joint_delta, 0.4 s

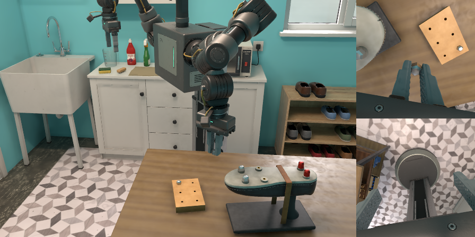R joints 159 7 -122 113 -40 54 -159, 382 -63 399, 0 0 -100, 0 -100 0, 110. L joints 4 125 -35 99 -55 30 121, 287 691 212, 0 0 -100, 42 -91 0, 15. Torso joints 740. Camera 765 1437 726, -39 -82 -42, -90 44 -1

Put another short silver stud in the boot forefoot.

R500499500500500500500500 L595508383365421565695495
